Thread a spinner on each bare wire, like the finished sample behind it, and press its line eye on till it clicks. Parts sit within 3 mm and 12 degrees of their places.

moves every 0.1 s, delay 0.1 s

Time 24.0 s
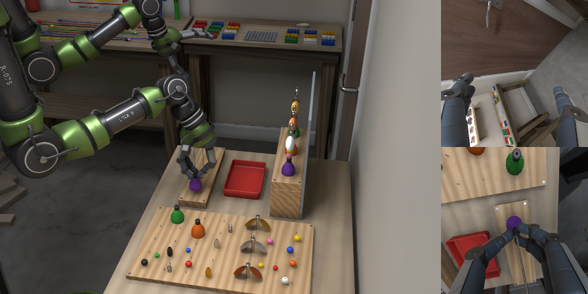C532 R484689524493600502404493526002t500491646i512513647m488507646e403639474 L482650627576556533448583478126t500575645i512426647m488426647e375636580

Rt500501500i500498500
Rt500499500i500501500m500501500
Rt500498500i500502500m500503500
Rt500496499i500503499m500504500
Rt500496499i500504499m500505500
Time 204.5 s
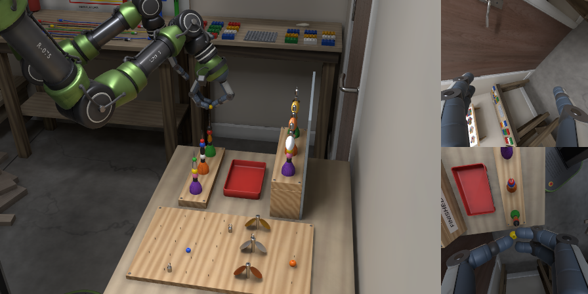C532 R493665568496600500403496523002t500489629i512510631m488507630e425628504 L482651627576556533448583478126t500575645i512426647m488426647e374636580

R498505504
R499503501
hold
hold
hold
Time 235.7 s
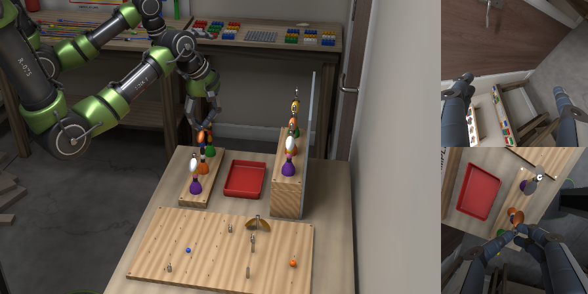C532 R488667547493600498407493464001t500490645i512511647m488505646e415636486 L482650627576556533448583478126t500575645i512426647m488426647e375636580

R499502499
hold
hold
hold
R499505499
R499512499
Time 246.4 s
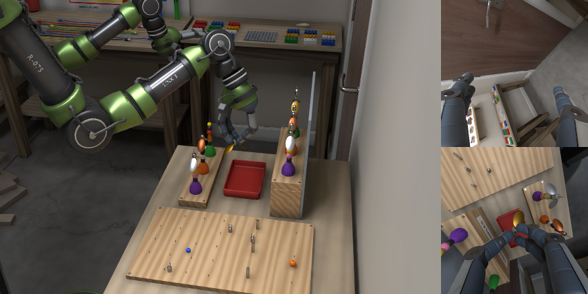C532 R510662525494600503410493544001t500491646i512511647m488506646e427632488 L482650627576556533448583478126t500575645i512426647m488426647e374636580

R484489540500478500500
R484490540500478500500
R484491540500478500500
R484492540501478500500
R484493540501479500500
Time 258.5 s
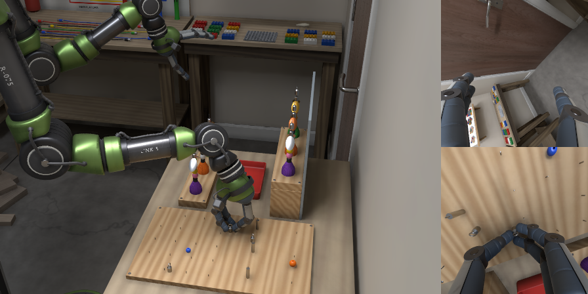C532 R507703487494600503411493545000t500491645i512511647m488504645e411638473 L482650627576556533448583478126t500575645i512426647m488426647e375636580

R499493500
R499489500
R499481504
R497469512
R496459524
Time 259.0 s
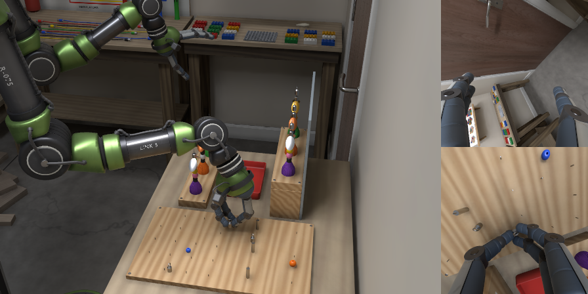C532 R507698488494600503411493545000t500491645i512511647m488503646e411638473 L482650627576556533448583478126t500575645i512426647m488426647e375636580

R494456535500499500500
R492458544500498500500
R491462550500496501500
R490466554500495501500
R491469556500494500500
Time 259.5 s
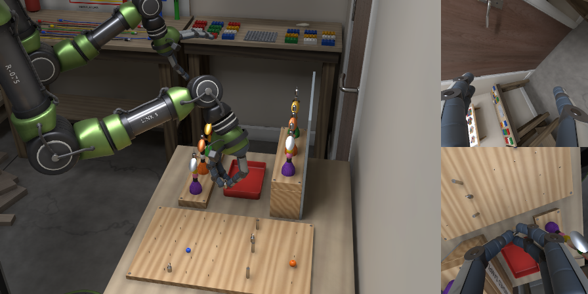C532 R504680505494600502410493542000t500491645i512511647m488503646e413637476 L482650627576556533448583478126t500575645i512426647m488426647e375636580

R490473557501494500500
R490475557501494500500
R489477558501494501500
R489478559500494501500
R490480560500495500500
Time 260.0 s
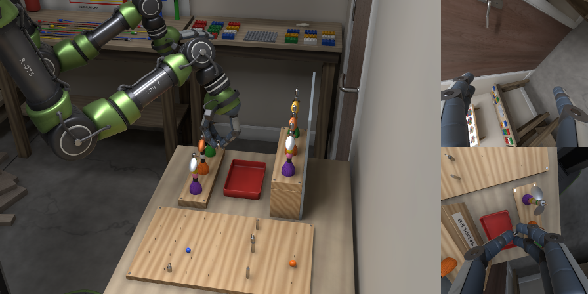C532 R499668531493600502406493533000t500491645i512511647m488503646e419635485 L482650627576556533448583478126t500575645i512426647m488426647e375636580

R490482560500495500500
R490485560501495500500
R489487558501496500500
R490491552
R492495543
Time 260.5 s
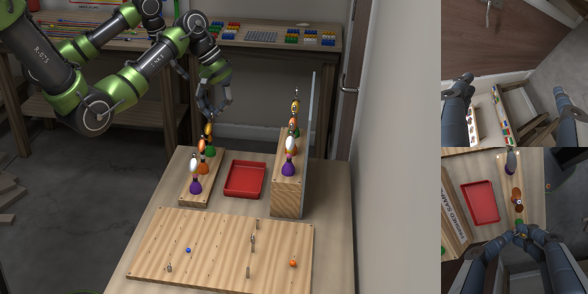C532 R495661559493600501404493526000t500491645i512511647m488503646e425630500 L482651627576556533448583478126t500575645i512426647m488426647e374636580

R494500530
R497503517
R498504507t500503500
R499503501
R499502499
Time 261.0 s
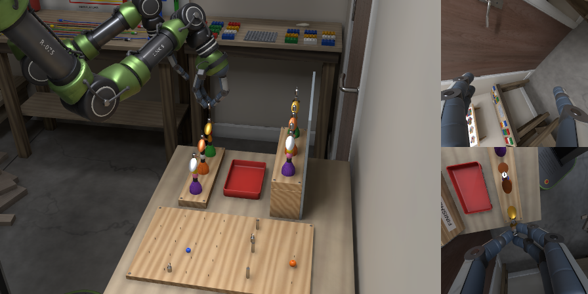C532 R493662570493600502404493526000t500491646i512511647m488503646e427626507 L482651627576556533448583478126t500575645i512426647m488426647e374636580

R499501499500499500500
hold
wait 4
R500499498
hold
R499499497
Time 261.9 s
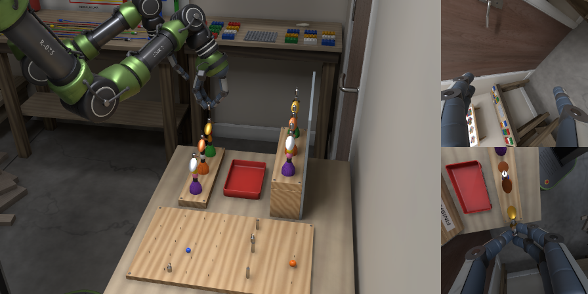C532 R493662570493600501404493525000t500491647i512511647m488503646e427626507 L482650627576556533448583478126t500575645i512426647m488426647e374636580

R499499498
hold
hold
R499504499
R499508499
R499509499
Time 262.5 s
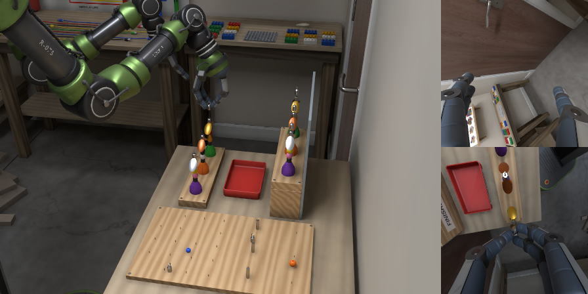C532 R493662569493600502404493525000t500491647i512511647m488503646e427626507 L482650627576556533448583478126t500575645i512426647m488426647e374636580

R499507499
R499505499
R499505499
R499504499
R499504499
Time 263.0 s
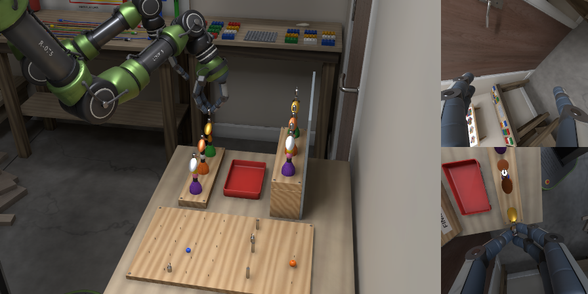C532 R493666569493600501404493525000t500491647i512511647m488503646e426626507 L482650627576556533448583478126t500575645i512426647m488426647e374636580

hold
R500501499
hold
hold
hold
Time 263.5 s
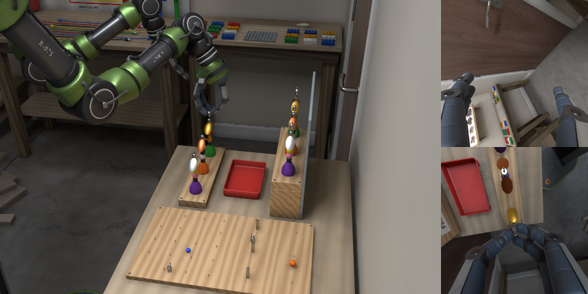C532 R493668569493600501404493525000t500491647i512511647m488503646e426626506 L482651627576556533448583478126t500575645i512426647m488426647e374636580

R499499499t500502499i500497499
Rt500499500i500499500
Rt500498500i500502500m500502500
Rt500497500i500503500m500503500
Rt500496500i500504500m500505500
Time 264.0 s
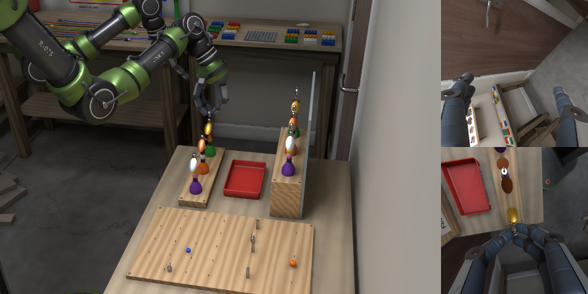C532 R493667569493600502404493525001t500489647i512512648m488503646e426626506 L482650627576556533448583478126t500575645i512426647m488426647e374636580

Rt500494499i500506499m500509500
Rt500496499i500502499
Rt500498499i500500499m500506501
Ri500498500m500504501
Rt500501500
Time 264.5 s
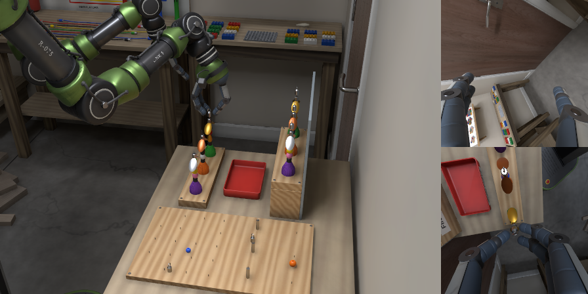C532 R493667569493600501404493525013t500484646i512516647m488512646e426626506 L482650627576556533448583478126t500575645i512426647m488426647e374636580

R499498499
R499496499
R499494500
R499494500
hold
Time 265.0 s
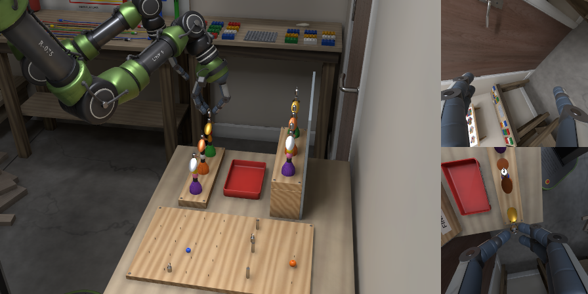C532 R493666570493600502404493525013t500485646i512514647m488514646e426626507 L482650627576556533448583478126t500575645i512426647m488426647e374636580

hold
R499499499
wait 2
Rt500505500i500495500m500495500
hold
Rt500506500i500495500
Rt500506500i500495500m500495500
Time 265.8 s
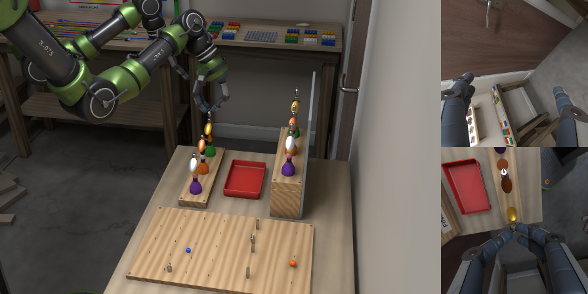C532 R493666570493600502404493525005t500489646i512511647m488511647e427626507 L482650627576556533448583478126t500575645i512426647m488426647e374636580

Rt500501500i500499500m500495500
Rm500495500
Rt500504498i500496498m500499499
R499500499t500507497i500494497m500499498
Ri500494498
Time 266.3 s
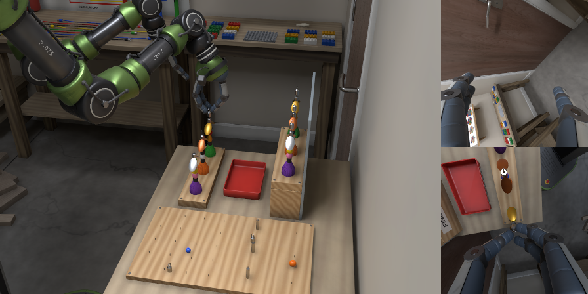C532 R493666570493600501404493525000t500491646i512510647m488505646e427626507 L482650627576556533448583478126t500575645i512426647m488426647e374636580

hold
R499500499
Ri500493497
R499501499t500504499
hold
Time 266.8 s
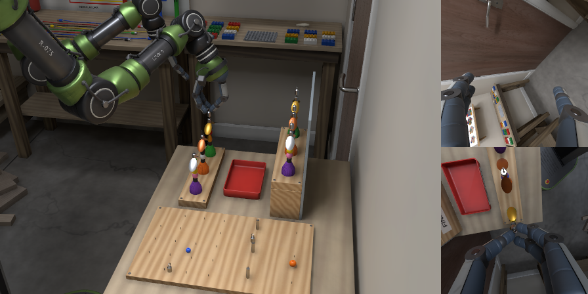C532 R493666570493600502404493525000t500493645i512511647m488505645e427626507 L482650627576556533448583478126t500575645i512426647m488426647e374636580

R499502499
R499503499
R499504498
R499505498
R499506498
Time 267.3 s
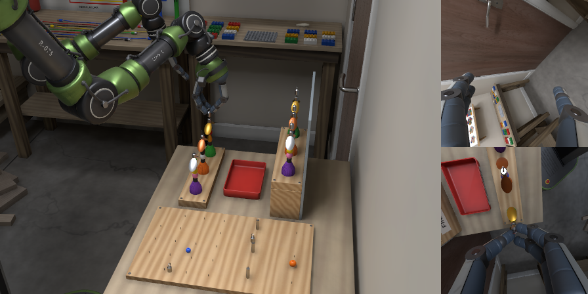C532 R493667570493600502404493525000t500492645i512510647m488505645e426626507 L482650627576556533448583478126t500575645i512426647m488426647e374636580

R499507499
R499508499
hold
R499506498
hold
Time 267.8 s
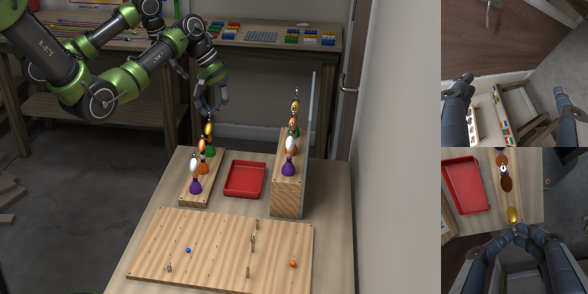C532 R493669570493600502404493525000t500492645i512511647m488505645e426626507 L482651627576556533448583478126t500575645i512426647m488426647e374636580

R498501497
R498497497
R499495497
R499493498
R499493498
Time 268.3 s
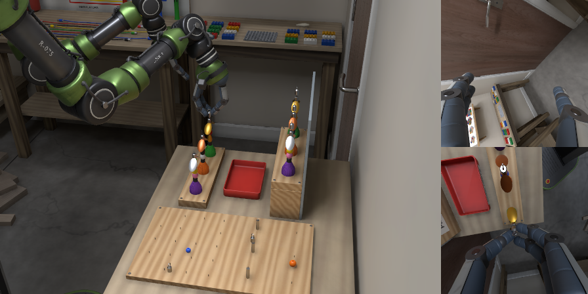C532 R493668570493600502404493525000t500492646i512511647m488505645e426626506 L482651627576556533448583478126t500575645i512426647m488426647e374636580

hold
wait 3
Rt500504498i500495498
Rt500501499i500498499
Rt500499500i500501500m500501500
Rt500498500i500502500m500503500
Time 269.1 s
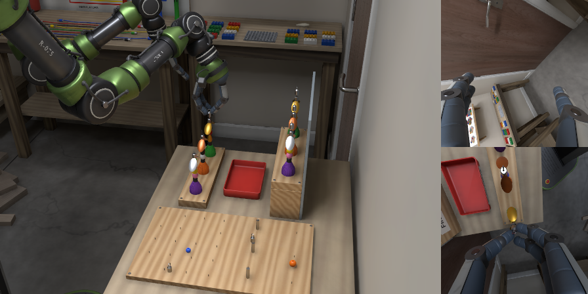C532 R493667570493600502404493525000t500491646i512511647m488505645e426626507 L482651627576556533448583478126t500575645i512426647m488426647e374636580

Rt500497500i500503500m500504500
Rt500496500i500505500m500505500
R499499499t500492500m500506501
Rt500494500i500502500m500506502
Rt500497500m500505502
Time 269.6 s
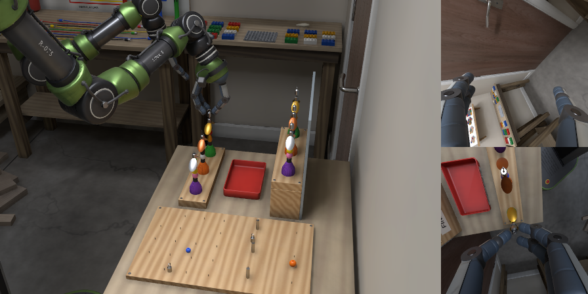C532 R493667570493600501404493525012t500485646i512516647m488511645e426626507 L482650627576556533448583478126t500575645i512426647m488426647e374636580

hold
Rm500502500
R499501499
R499504499m500501500
R499506498
R499505498
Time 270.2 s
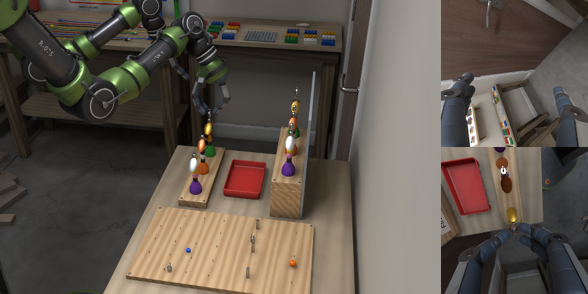C532 R493667570493600502404493525016t500483646i512516647m488515646e426626507 L482650627576556533448583478126t500575645i512426647m488426647e374636580

R500503499
R500501499
hold
hold
Rt500506499i500495499m500496500
Ri500494499m500495500
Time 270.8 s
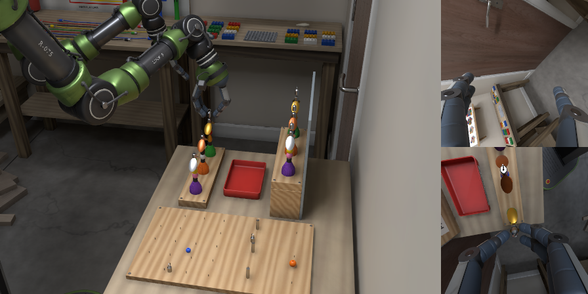C532 R493669570493600502404493525016t500483646i512516647m488515647e426626506 L482650627576556533448583478126t500575645i512426647m488426647e374636580

Rt500506500i500494500
Rt500505500i500495500m500495500
Rt500505500i500501500m500495500
Rt500500499i500501500m500495500
Rt500499499i500501499m500495500
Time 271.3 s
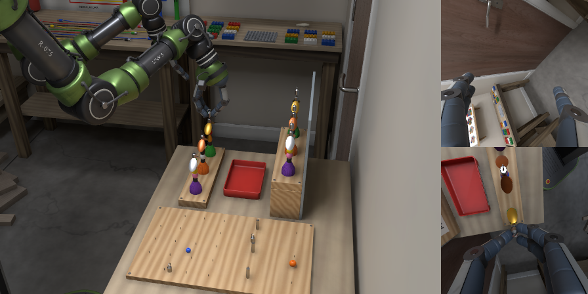C532 R493669570493600502404493525004t500490646i512511647m488509647e426626506 L482650627576556533448583478126t500575645i512426647m488426647e374636580

Rt500504498i500494498m500498499
Rt500509497i500491497m500497498
Ri500492498
Rt500505499i500495499m500501500
R499498499m500501500
Rt500505498i500494498
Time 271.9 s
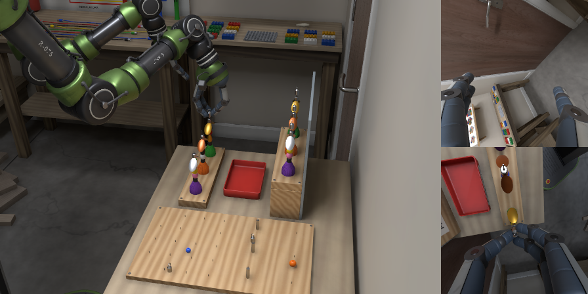C532 R493669570493600502404493525000t500492645i512511647m488504645e426626506 L482651627576556533448583478126t500575645i512426647m488426647e374636580

R498497499
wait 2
R499498499t500507497i500493497m500499499
Rt500508497i500492497m500498499
Rt500509496m500497499
Rt500510495i500491496
Rt500507496i500493497
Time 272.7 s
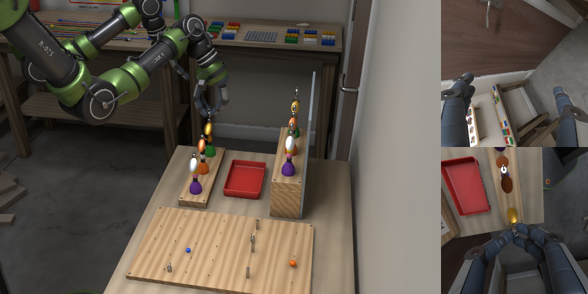C532 R493669570493600502404493525000t500492645i512511647m488503644e426626506 L482651627576556533448583478126t500575645i512426647m488426647e374636580

Rt500502499i500498499m500501500
Rt500499500i500501500m500502500
Rt500498500i500502500m500504500
Rt500497500i500503500m500505500
Rt500496500i500504500m500505501
Rt500493500m500508502
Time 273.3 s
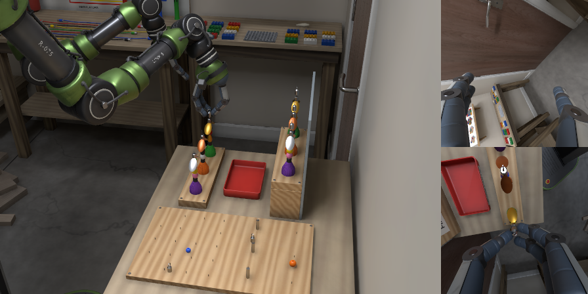C532 R493668570493600502404493525005t500488645i512513647m488506644e426626506 L482650627576556533448583478126t500575645i512426647m488426647e374636580

Rm500507502
Rt500497500i500501499m500506501
R499499499m500504501
R499498499
R499492499
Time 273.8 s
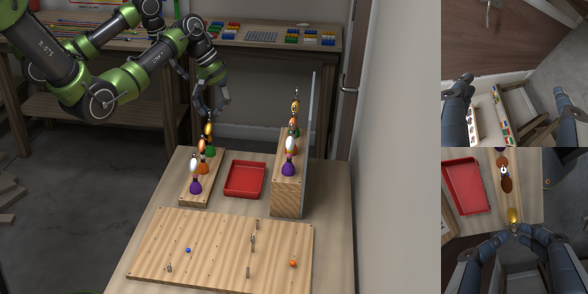C532 R493668570493600502404493525015t500483645i512516646m488515646e426626506 L482651627576556533448583478126t500575645i512426647m488426647e374636580

R499485498m500501500
R501480492
R504480484
R508488468
R512497454
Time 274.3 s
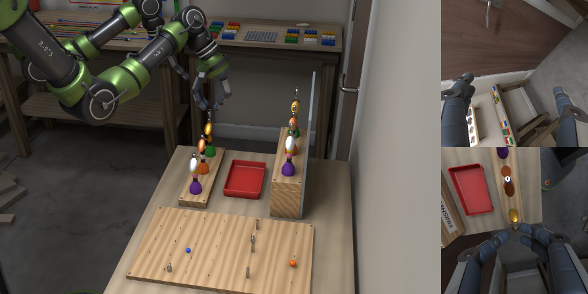C532 R494661565494600502404493525016t500483645i512516646m488516646e427627504 L482651627576556533448583478126t500575645i512426647m488426647e374636580

R514506443
R516510439
R516513438
R517515439
R516517439
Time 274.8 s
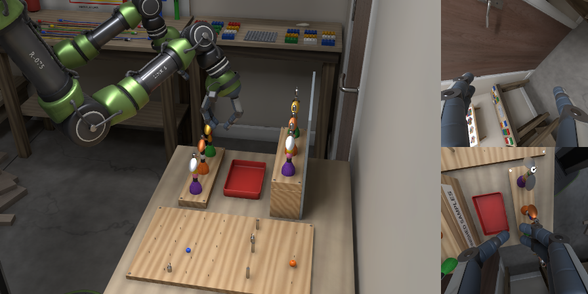C532 R501665541493600502404493525016t500483645i512516646m488516646e424632493 L482650627576556533448583478126t500575645i512426647m488426647e374636580

R516519440
R515520440
R516520441
R516521441
R515522441
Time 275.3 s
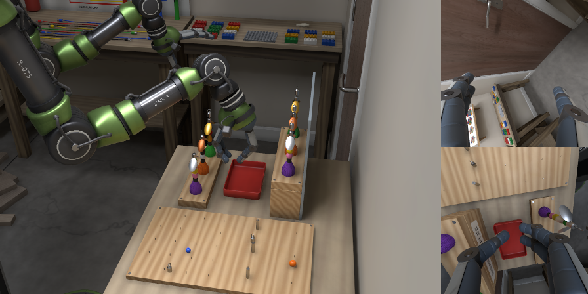C532 R509674515493600502404493525016t500483645i512516646m488516646e420635482 L482650627576556533448583478126t500575645i512426647m488426647e374636580

R515524442
R515526443
R514527445
R513528448
R510527458
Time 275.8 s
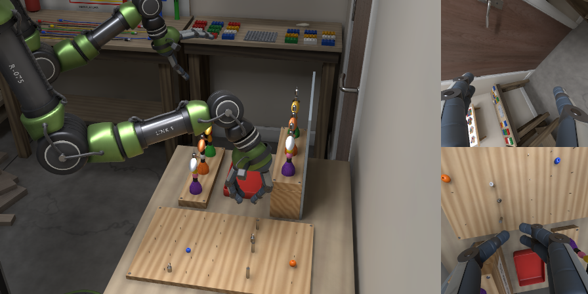C532 R517686489493600502404493525016t500483645i512516646m488516646e419636475 L482650627576556533448583478126t500575645i512426647m488426647e375636580

R508524470
R504518483
R501512492
R500507497
R499504499
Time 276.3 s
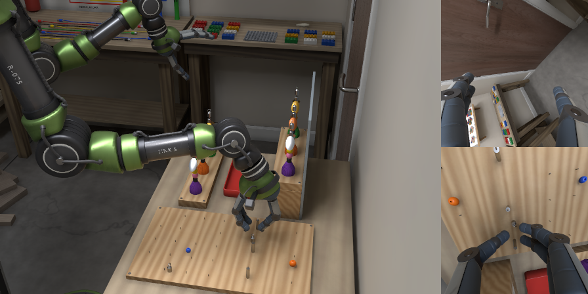C532 R520695478493600502404493525016t500483645i512516646m488516646e421636472 L482650627576556533448583478126t500575645i512426647m488426647e375636580

hold
hold
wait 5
R499499501
hold
hold
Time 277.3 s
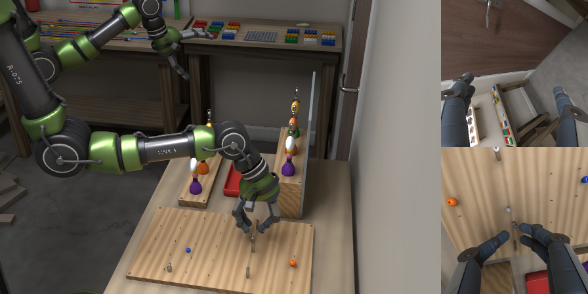C532 R520696478493600502404493525016t500483645i512516646m488516646e420636472 L482650627576556533448583478126t500575645i512426647m488426647e375636580

hold
R499504500
R499509500
R499513500
R499514500
R499513500
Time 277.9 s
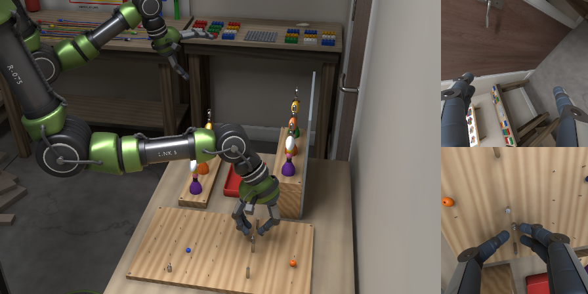C532 R520699479493600502404493525016t500483645i512516646m488516646e421636472 L482650627576556533448583478126t500575645i512426647m488426647e375636580

R499510500
hold
hold
hold
Rt500504500i500496500m500496500
Rm500495500
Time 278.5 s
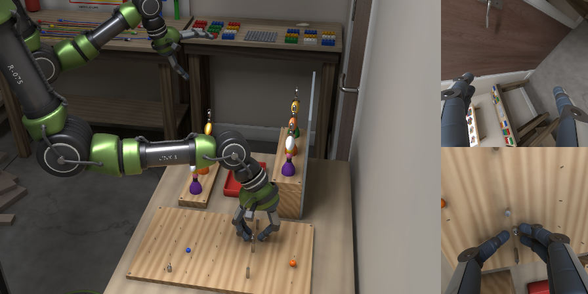C532 R520703479493600502404493525016t500483645i512516646m488516646e421636472 L482650627576556533448583478126t500575645i512426647m488426647e375636580

Rt500505500i500496500
Rt500505500i500495500m500495500
Rt500505500m500495500
Rt500505500i500495500m500495500
Rt500499500i500501500m500495500
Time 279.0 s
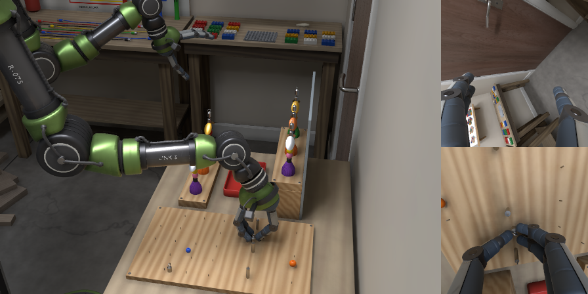C532 R520703479493600502404493525004t500489646i512511647m488509647e421636472 L482650627576556533448583478126t500575645i512426647m488426647e375636580

Rt500502499i500498499m500499499
Rt500503498i500496498m500499499
hold
hold
R499497500
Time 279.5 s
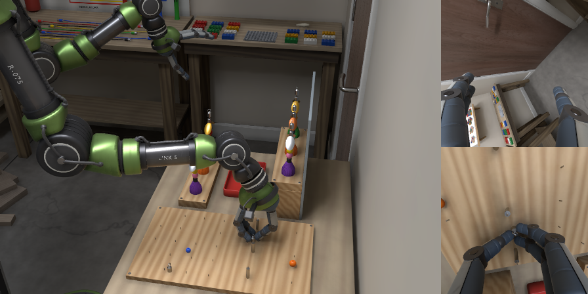C532 R520703479493600502404493525001t500490645i512511647m488506646e421636472 L482650627576556533448583478126t500575645i512426647m488426647e375636580

R499495500
R499491500
R498485501
R495472508
R491460517
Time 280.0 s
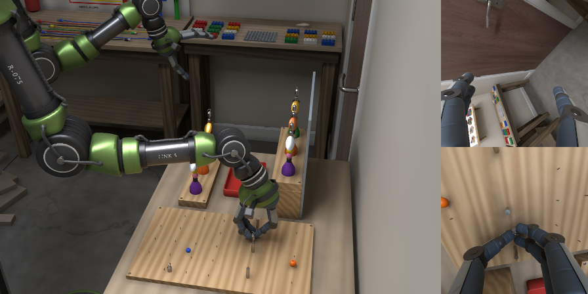C532 R520700479493600502404493525001t500491645i512511647m488506646e421636472 L482650627576556533448583478126t500575645i512426647m488426647e375636580

R487454529
R483454538
R479458545
R477462549500499501500
R476467551
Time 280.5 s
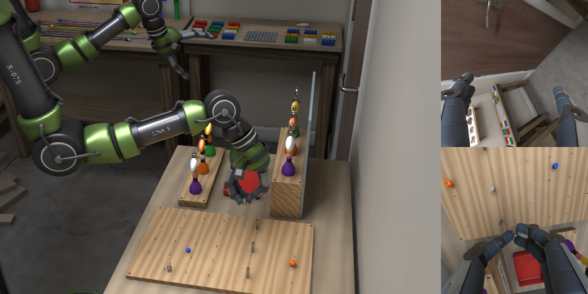C532 R513680494494600501403494525001t500491645i512511647m488506646e417637475 L482650627576556533448583478126t500575645i512426647m488426647e375636580

R476469553
R475472555501499500500
R475474556
R474477556501498500500
R474480556
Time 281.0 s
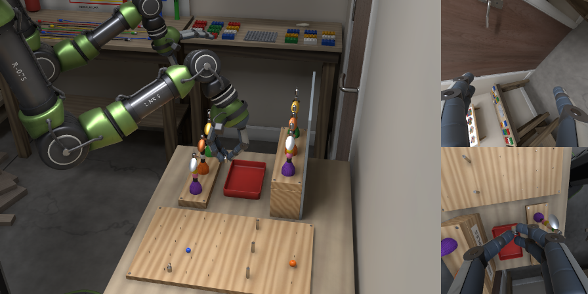C532 R503668516494600501403494524001t500491645i512511647m488506646e416636480 L482650627576556533448583478126t500575645i512426647m488426647e375636580

R474482556500499501500
R475486555
R478491548
R482496537
R488501523
